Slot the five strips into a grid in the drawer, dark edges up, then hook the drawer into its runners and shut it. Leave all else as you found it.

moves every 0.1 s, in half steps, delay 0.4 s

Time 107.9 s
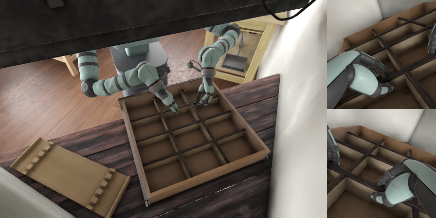C550 R505645369548587505529490405009t512527605i516549606m503550606e407635396 L531645378463590478461507592010t514474605i524453605m503451605e580613471

R498486500i501501500 L498486502t499499500i498500500
R498472502e502486488 L498472502t499503500i498497500m500496500
R496448500498498500500 L498446500500502498500t499506500i499493500m500493500
R492432498496494502500t500498500i500502500m500502500 L500430500500508498500
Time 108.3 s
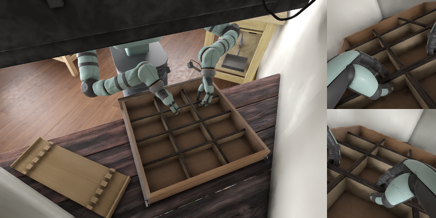C550 R505645369548587505529490405014t513526605i517552606m503552606e407635396 L531645378463590478461507592015t514475604i520447605m503448605e580613471

R484444492492486508500t500493500i500507500m500507500 L506444500502520494500t500504500
R476464487488476512500 L512466500504530492500
R471482483486472514500t500495500 L514484498504534490500
R469492483486470514500 L514492498504536488500
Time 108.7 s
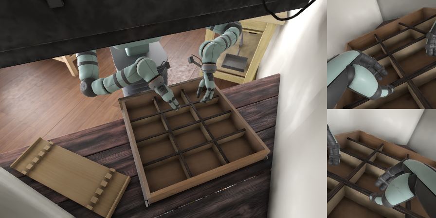C550 R505637369548588505530489405015t513525605i517553606m503553606e408633394 L531637378463590478463507592022t513478604i518443605m503443605e581609470

R469496483486470514500 L512496498504536488500
R472494485484470514500 L512496498504534490500
R472494485484470516500 L514496500504534490500
R470496485486470516500 L514496500506536488500
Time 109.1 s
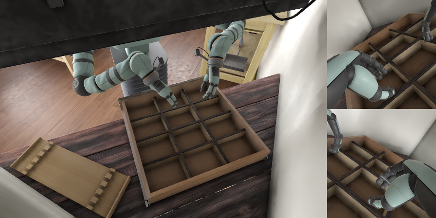C550 R500631365538592505548484414027t513519605i517559606m503559606e404626389 L534631377465593489485507599027t513481604i518440605m503441605e583601470

R470496485484470514500 L512496500504536488500
R469496483484472514500 L512496500504536488500
R470496485482472515500 L512496500502534486500
R470496485480472515500 L512494500500534484500
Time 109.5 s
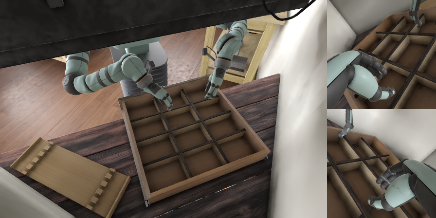C550 R493631361526597501568482429028t513519605i517560606m503559606e397620386 L538631377472596500512503599027t513481604i518440605m503441605e583599468

R472496487480474515500 L514496500498534484500
R472498487480476515500 L514496500495532482500
R470498485478476515500 L514498502491530480500
R468498485476476515500 L514498504489528478500
